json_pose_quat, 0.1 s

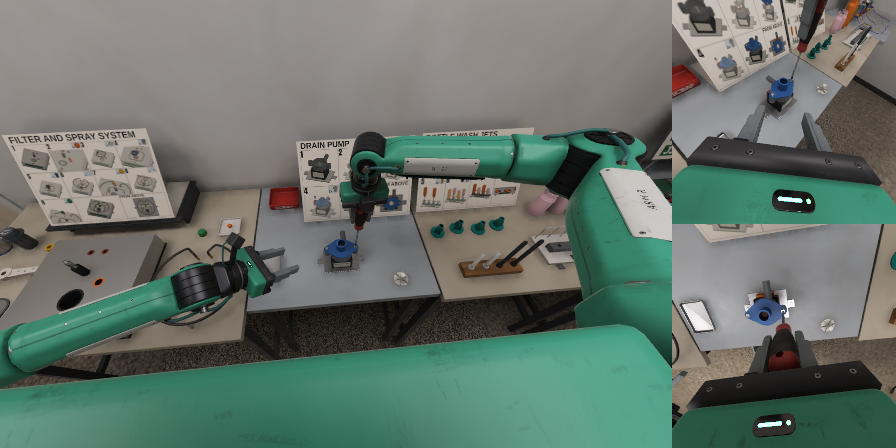R 538 -112 1100, 1 1 -100, 6 -100 0, 33. L 438 90 1074, 48 -72 -50, -83 -56 1, 55. Base. Head -5 53. Camera 130 -7 1621, 60 -6 -80, -9 -100 0
{"right": {"position": [0.538, -0.112, 1.100], "rotation": [0.002, -1.000, -0.031, -0.004], "gripper": 0.033}, "left": {"position": [0.438, 0.090, 1.074], "rotation": [0.238, 0.767, -0.404, 0.438], "gripper": 0.055}, "base": [0.000, 0.000, 0.000], "head": [-0.094, 0.920]}

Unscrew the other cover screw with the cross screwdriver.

{"right": {"position": [0.537, -0.110, 1.100], "rotation": [0.002, -0.978, 0.208, -0.004], "gripper": 0.000}, "head": [-0.097, 0.918]}
